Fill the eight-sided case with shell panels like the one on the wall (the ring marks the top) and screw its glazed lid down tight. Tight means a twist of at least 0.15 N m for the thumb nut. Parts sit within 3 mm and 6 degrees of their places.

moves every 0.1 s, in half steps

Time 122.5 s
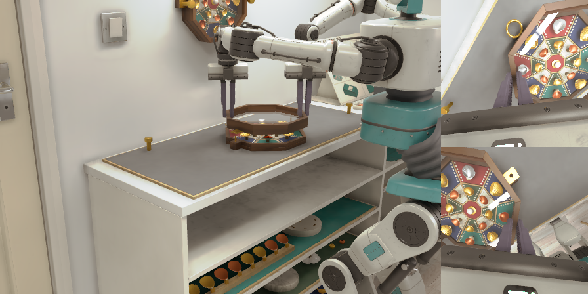C519 R568621668500600500600500503012e626529709 L505621666500600500600500502012e517551592

R498504496500500500500 L499504502
R500502497 L502504501500500500500
R500502500
hold
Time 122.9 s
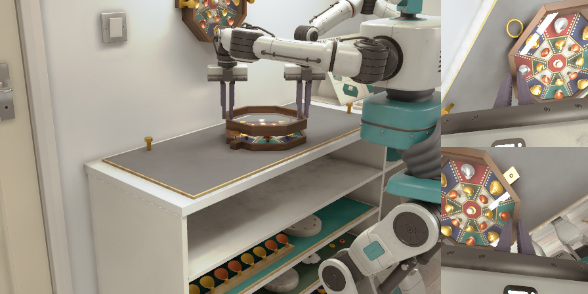C519 R567622668500600500600500502012e626529708 L504622667500600500600500502012e517551593

L502498501
hold
hold
R500502500 L500502500
R500504500 L500506500
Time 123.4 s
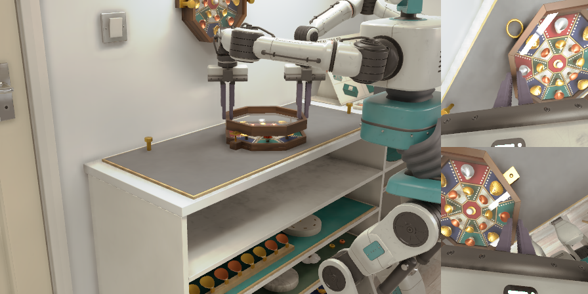C519 R568623668500600500600500502012e626529708 L505623667500600500600500502012e517552593

R500508500 L500508500
R500508500 L500508500
R500508500500498500500 L500508500
R500508500 L500508500
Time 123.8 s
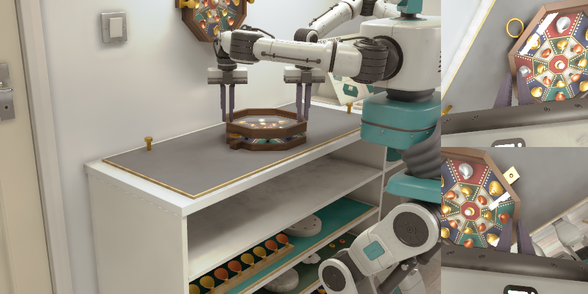C519 R567625668500600500600500502012e625531709 L504625667500600500600500502012e517553593

L500506500
hold
hold
R500506500 L500506500
R500514500 L500514500
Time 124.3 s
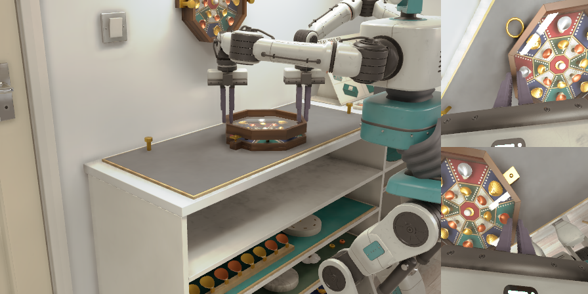C519 R567626668500600500600500502012e625531709 L504626667500600500600500502012e517553593

R501516498 L500516500
R501512498501500498510 L500512500500500500510
R500506500 L500506500
R500502500500500500500
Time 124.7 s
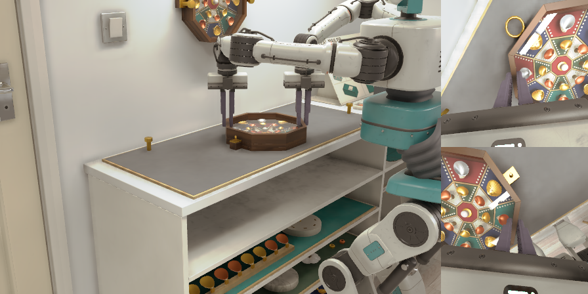C519 R567629668501600500600499502022e624533708 L505629667500600500600500502013e516555593

L500500500500500500500
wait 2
L500500500
hold
R500496500 L500498500
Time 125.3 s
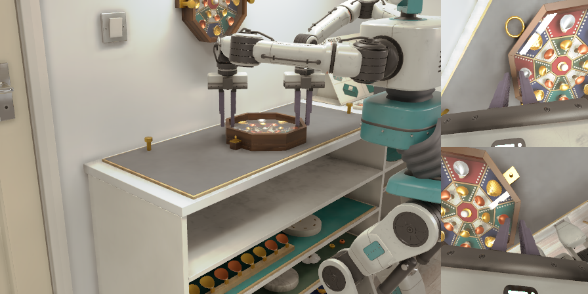C519 R568629668501600500600499502022e624533708 L505629667500600500600500502022e516555593

R500486500 L500486500
R502474501 L498474499
R505472506500494500500 L492470497502496501500
R511476518500484500500 L480476490503492500500
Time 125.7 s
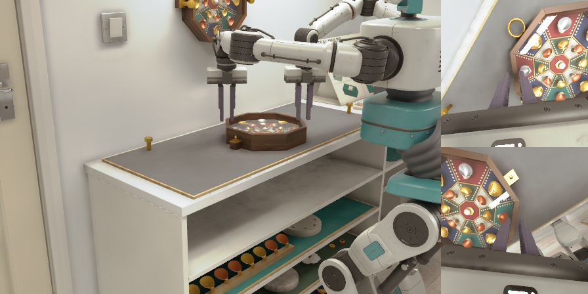C519 R568624669500600500600500506022e625531709 L503624666500600501600500504022e516553592

R530486543500464500500e541492531 L450486477507482500500e491492466
R551496569500440500520e564498551 L417496464514472501520e490498447
R569500590500420500500e588510567 L389500451518462503500e490506434
R580500606501408498500e605520570 L371500442521454506500e491512433
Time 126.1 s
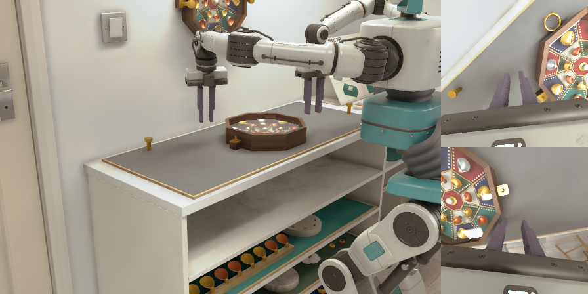C519 R578622683500600500589500545034e639531720 L487623659498599510597500523022e514553582

R585500612501402498500e616524563 L363500439521450509500e494512438
R585500612500398497500e620526551 L362500438520450510500e498512453
R585502612501400498500 L368500442519454512500e500512467
R584502611501404498500e618548529 L380500446518458513500e500510480
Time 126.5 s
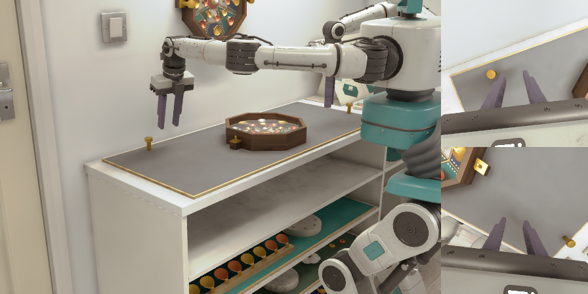C519 R599622710499600500525500597042e666537732 L453623644483596523580499561042e514556572

R582500607501406498500 L407502460512468511500
R579500608501408498500 L438506473508478509500
R576500605501408498500 L465514486505486506500
R575500602501410498500 L485522494
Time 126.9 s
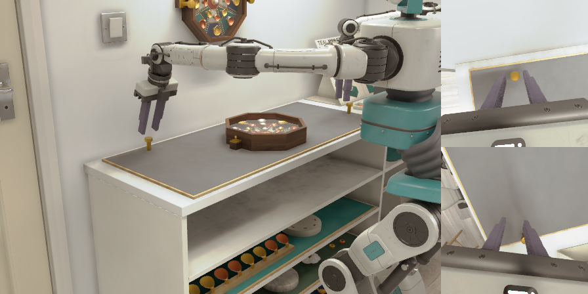C519 R615622731500600499464500593042e690546733 L442624638475593525570499572042e514558570

R564502584501426498500e558514489 L497518500
R545508559503446500500e537504491
R523514535503468500500e515508496
R509520514501488498500e502512501
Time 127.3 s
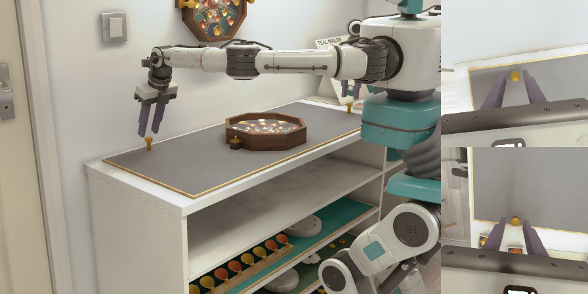C519 R625625745500600500428500570042e699549732 L441626638474593525569500572042e514559570

R502518504e499506502
Re500498500
hold
hold
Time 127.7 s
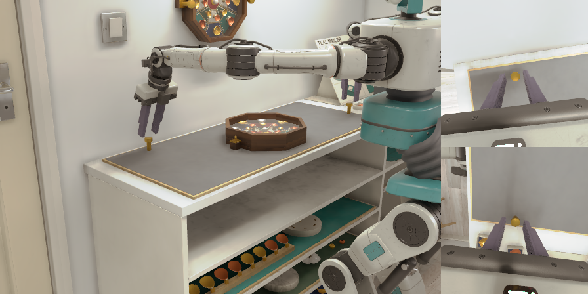C519 R626627745500600500428500570042e699550732 L441627638474593525569500572042e514559570

R500508503 L499508504
R502518507 L498518506
R501522506500498500500 L498522503
R500522503 L500520500
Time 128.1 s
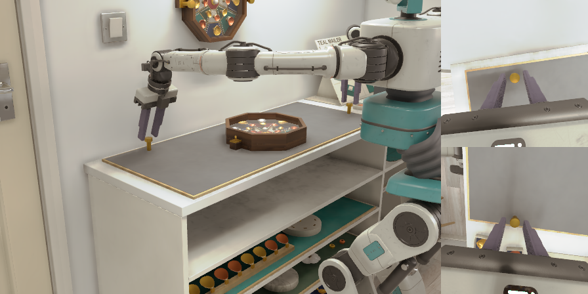C519 R626630746500600500428500569042e699551732 L441630639474593525569500572042e514560571

R500516500 L501516498
R500512500500500500460 L500512500500500500460
R500506500500500500460 L500506500500500500460
R500502500500500500460 L500502500500500500460
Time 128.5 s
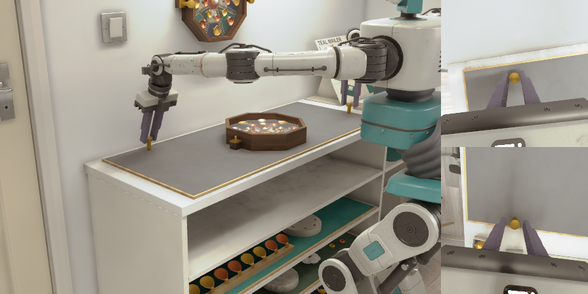C519 R626632746500600500428500569042e698552732 L441632639474593525569500572027e514561572

L500500500500500500473
hold
R500500500500500500476
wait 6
R500498500 L500498500
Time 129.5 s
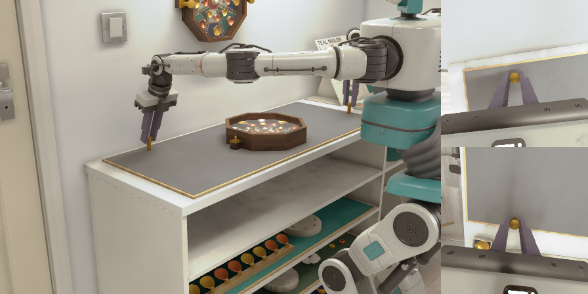C519 R626632746500600500428500569024e698552732 L441632639474593525569500572023e514561572

R500484500 L500484500
R500468500 L502468501
R496454495500496500500 L507452500500496500500
R485448486500488500500 L518446499500490500500
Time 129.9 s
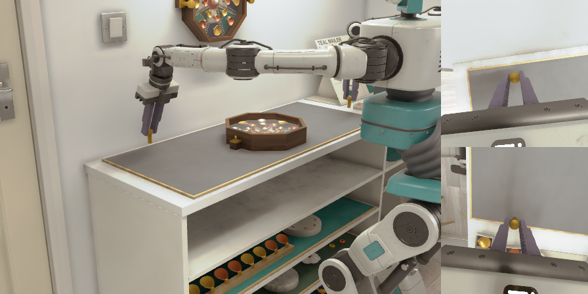C519 R625625745500600500426500567024e699550732 L442624639474593524568500573023e514559571

R461456468500468500500 L548456499500478500500e502466464
R437472450500448500500e444476510 L582474502500466500500e506470452
R420486434500432500500e422474511 L609488502498454499500
R405496423500420500500e403480509 L626496503500446497500
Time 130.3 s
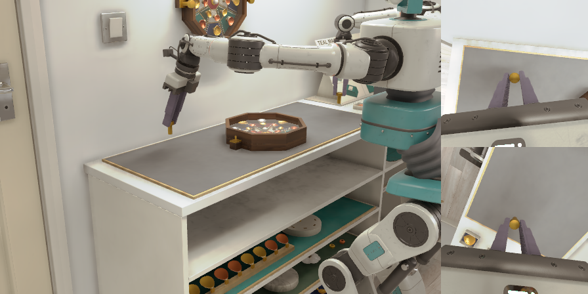C519 R610619733500600500405500530024e687545733 L462619640467593516544500590023e515553561

R397502417500412500500e389488504 L638502504500440497500
R391500412499406502500e385492496 L645502504500436497500
R389500408499404502500e378498485 L646500503498436499500
R387500407499404502500e377500474 L642500502498438499500
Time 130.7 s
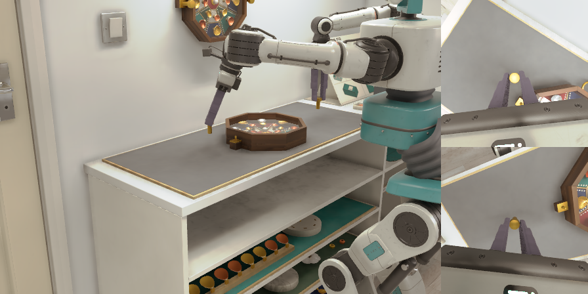C519 R586619713501600500409501459024e661543732 L493619640463593499498500600023e515550564

R389500411499406502500e379506464 L619502502500448497500
R394498415499410502500e387508454 L589502502500462497500
R413500429500426503500e414508457 L554502501500478497500
R436500449499446504500e438510466 L524500501500490500500
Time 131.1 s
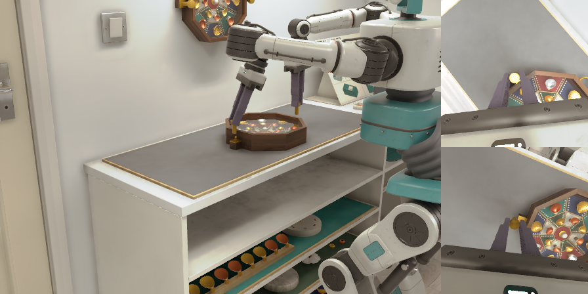C519 R565620696501600500450501413024e636545723 L509619640465593491474500596023e515548574

R461500473499468502500e464508478 L509500502500496500500
R483498489499486502500e484504491
R494498498e498500499
hold
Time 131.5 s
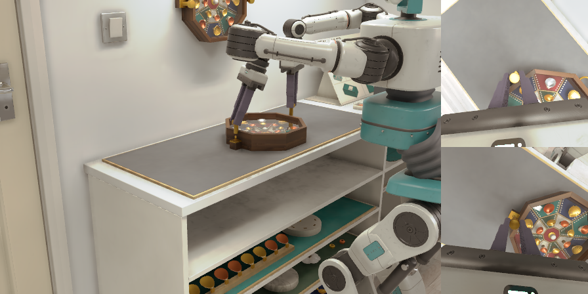C519 R561619693500600500459500409024e631546720 L510619641465593490472500596023e515548575

hold
R502500501
hold
R502502501 L500502500
R500508503 L500506500
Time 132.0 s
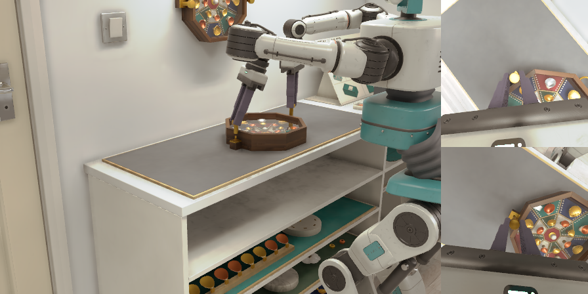C519 R561620694500600500459500409024e632546720 L510620641465593490472500596023e515548575

R500512503 L498510499
R499510502 L500510500
R500508500 L500510500
R500510500 L500510500
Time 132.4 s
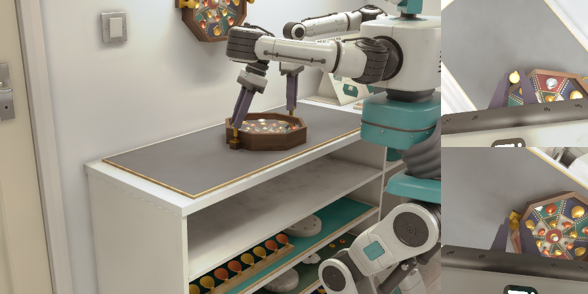C519 R561622694500600500459500409024e631547720 L510622641465593490472500596023e514549575

R500510500 L500510500
hold
hold
hold
R500506500 L500506500
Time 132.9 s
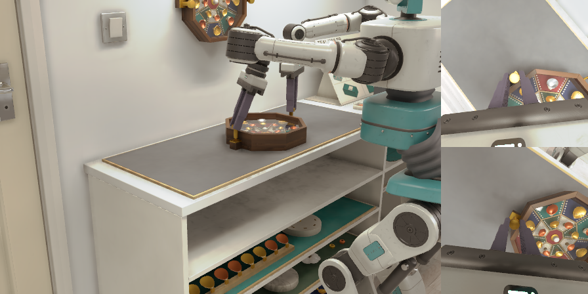C519 R561623694500600500459500409024e631548720 L510623641465593490472500596023e514550575

R500512500500506500500 L500512500500500500518
R500510500500546500500
R502504501500590500500e501488498 L500502500
R502504501500610500500
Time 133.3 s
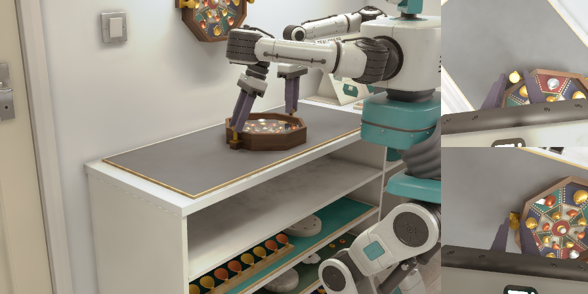C519 R561624694500600500430500428024e631547720 L510625641465593490473500596041e514550576

R502504501501612498500
R502504501501612498500e498490496
R502504501500612500500
R502504501501612498500e495488494 L500500500502500491500
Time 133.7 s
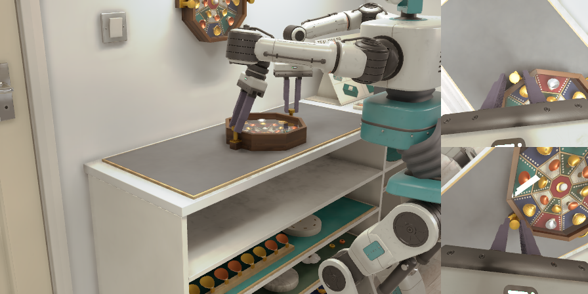C519 R561624694499600500400499505024e631545720 L510625641465593490473500596041e514550576

R502504501501612498500 L502500501505500484500
R502504501500612500500e498488496 L502500501507500478500
R502504501500612500500 L502500501508500473500
R502504501500612500500e498484493 L500500500508500473500
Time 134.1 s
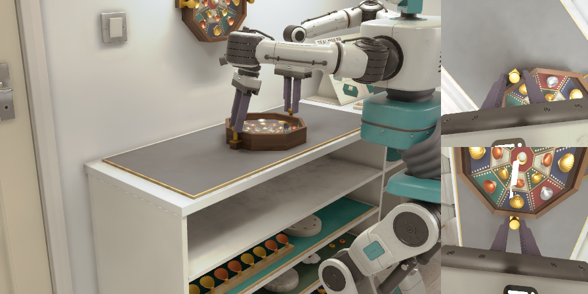C519 R561624694500600500438500578024e631542719 L510625641481598494472500596041e514552570

R502504501500612500500 L502498501507500475500
R502504501500612500500e496484492 L503500500505500476500
R502504501498612499500 L502500501507500480460
R502504501498612499500e496484492 L500500500504500488500
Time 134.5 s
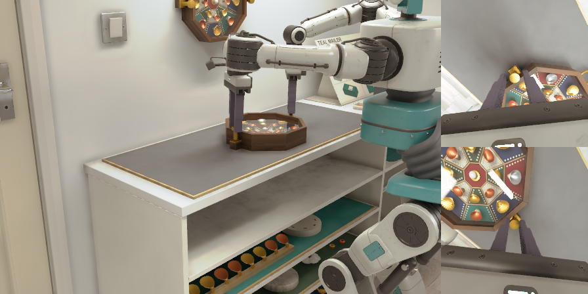C519 R561625694500600500517500598024e630539717 L511624641499600500472500596041e514554566

R502504501500612500500
R502504501500612500500e496482489
R502504501500612500500 L500500500
R502504501500612500500e496482489
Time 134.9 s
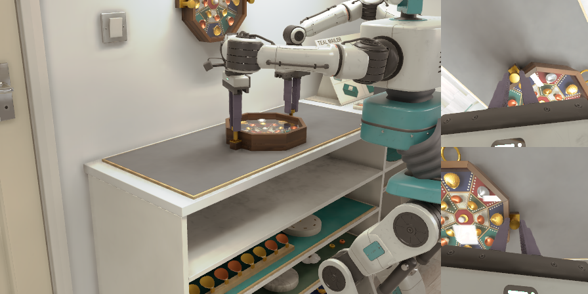C519 R561625694500600500586500552024e630534715 L511624641500600500472500596023e514554566

R502504501500612500500
R502504501500612500500e496476485
R502504501500612500500 L500500500500508500500
R502504501500612500500 L500500500500546500500
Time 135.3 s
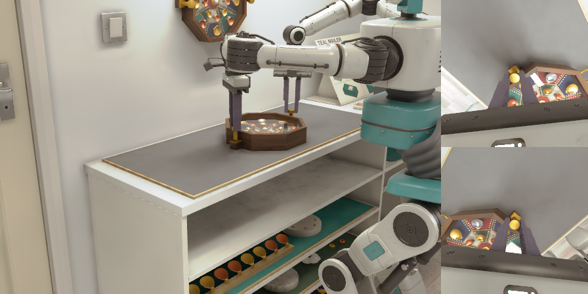C519 R561625694500600500595500470024e629530712 L511624641500600500475500597023e514554566

R502504501500604500500e496478482 L500500500500588500500
R502504501500564500500 L500500500500606500500
L500500500500608500500e500498500
L500500500500610500500
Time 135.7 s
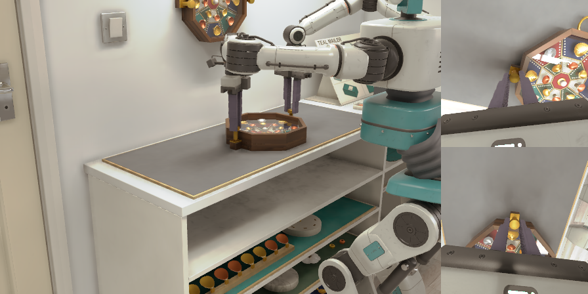C519 R561625694500600500569500428024e628527709 L511624641500600500546500589023e514554566

L501500498500610500500
L501500498500610500500e500500500
L500500497500610500500
L500500497500610500500
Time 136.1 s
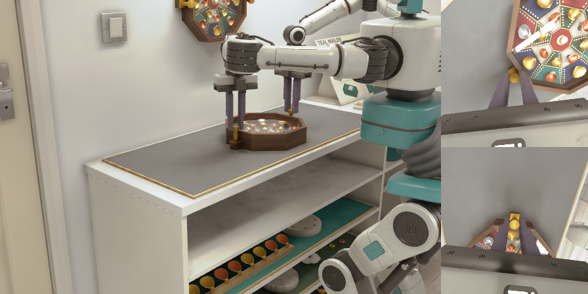C519 R561625694500600500569500428024e628526709 L511624641500600500597500524023e514555566

L500500497500610500500e500502500
L500500497500608500500
L498500499500608500500
L498500499500610500500e500500500
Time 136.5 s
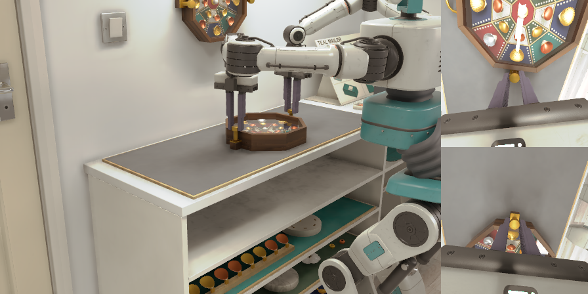C519 R561625694500600500569500428024e628526709 L511624641500600500583500444023e514556566

L497500498499610502500
L497500498499610502500
L497500498500610500500e500500500
L496500499500608500500
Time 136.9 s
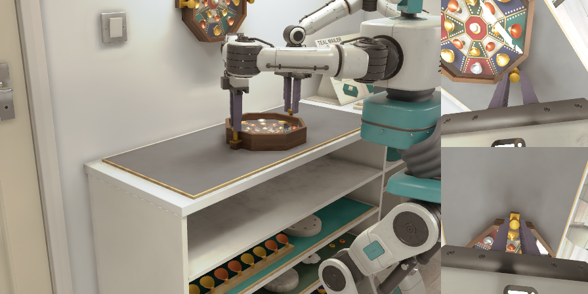C519 R561625694500600500569500428024e628526709 L511624641501600500513500401023e514556566

L496500499499608502500
L497500500500610503500e500498503
L497500500502610501500
L497500500500610500500
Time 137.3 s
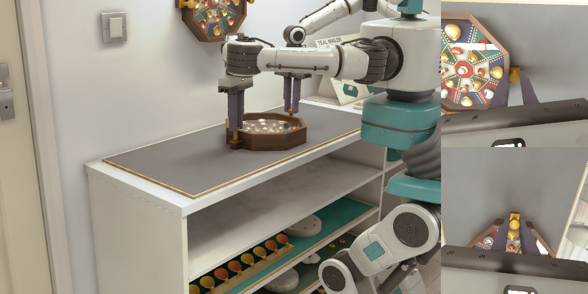C519 R561625694500600500569500428024e628527709 L511625641500600500436500424023e514556566

L497500500500602500500e500498500
L497500500500562500500
L497500500502522501500
hold
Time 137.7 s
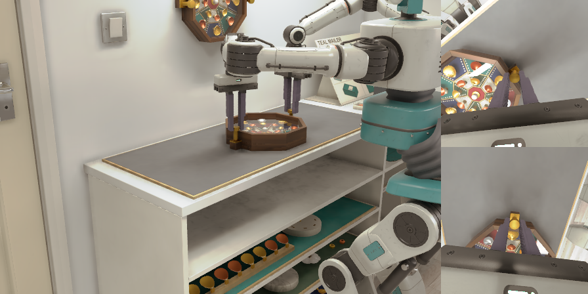C519 R561625694500600500569500428024e628527709 L511625641500600500407500463023e514556566

hold
R502504501500500500512 L499500502500498500511
hold
hold
hold
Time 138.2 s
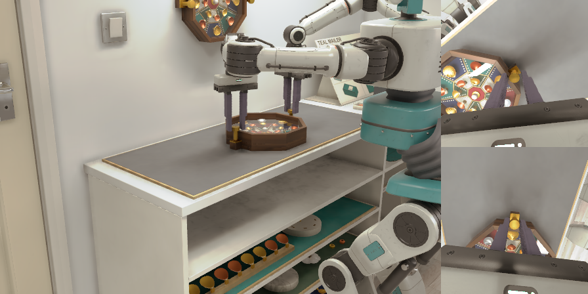C519 R562625694500600500569500428035e628527709 L511625641500600500407500463034e514556566

hold
L500500500
R500500500500492500500 L500500500500492500500
R500498500500452500500 L500502500500452500500
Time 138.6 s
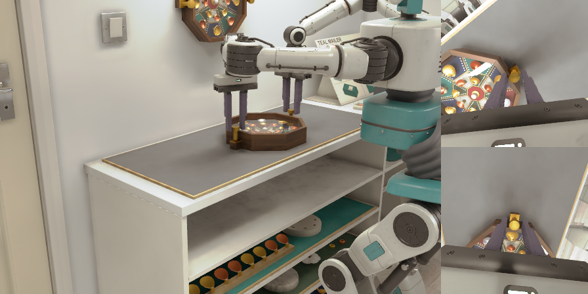C519 R562625694500600500571500429036e628527710 L511625641500600500408500461034e514556566

R500498500500410500500e503516512 L500502500500410500500
R500498500500390500500 L500500500500390500500
R498498499500388500500 L500500500500388500500e500496500
R500500500500388500500 L500502500500388500500
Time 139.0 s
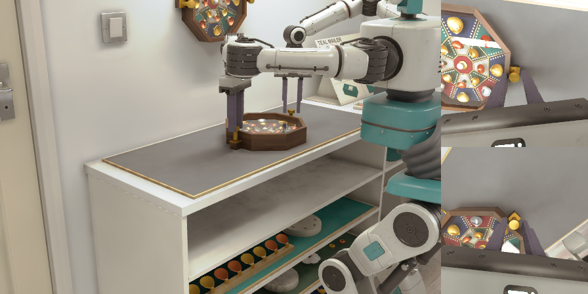C519 R561625694500600500600500498036e629531713 L511625641500600500461500408034e514556566

R500502500500386500500e503522512 L500500500500386500500
R500502500500386500500 L500500500500386500500e500494503
R500500500500388500500 L500500500500388500500
R500498500500388500500 L500500500500388500500
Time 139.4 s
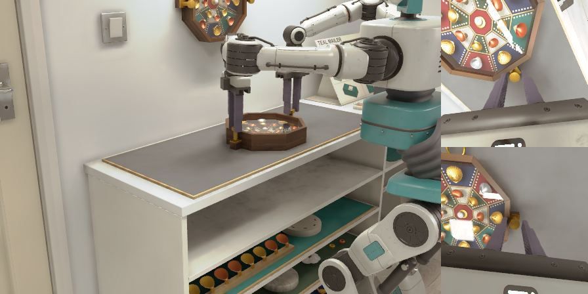C519 R561625694500600500566500575036e630536716 L511625641500600500545500410034e514555566

R500500500500388500500e500518507 L501502498498386499500
R500500500500388500500 L500500500500386500500
R500500500502386501500e501512506 L500500500500388500500e500494500
R500500500502386501500 L500500500500388500500
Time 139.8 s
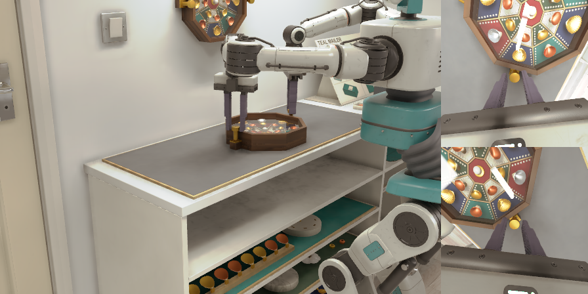C519 R561625694500600500486500599036e631540718 L511625641500600500597500476034e514555566

R500502500500388500500e499514504 L500500500500386500500
R500502500500388500500 L500500500500386500500
R500500500500386500500 L500500500500388500500e500494503
R500500500500386500500e500512503 L500500500500388500500
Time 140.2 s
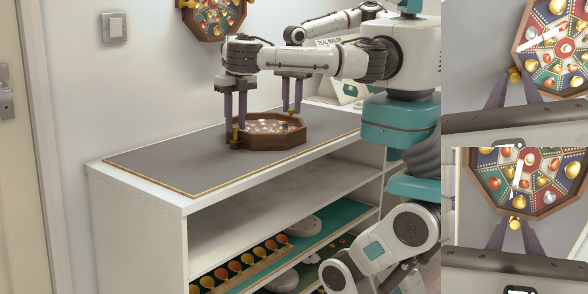C519 R561625694500600500415500553036e631544719 L511625641500600500581500558034e514555566

R500500500500388500500 L500500500500386500500
R500500500500388500500e500510503 L500500500500386500500
R500500500502388501500 L500500500500388500500
R500498500502386501500 L500500500501388498500
